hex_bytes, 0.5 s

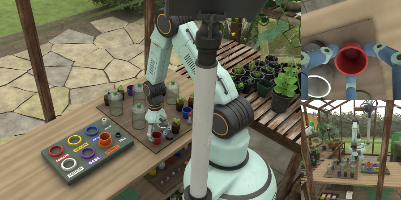R 38 1026 1081, 6 99 -13, -100 7 4, 46, tips 0 -30 146, 27 15 146, -27 16 146. Base. Camera 1076, 1 60 80, 100 -1 0

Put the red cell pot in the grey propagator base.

8718B35F07F6801839C85800800800800800800800800800800800800
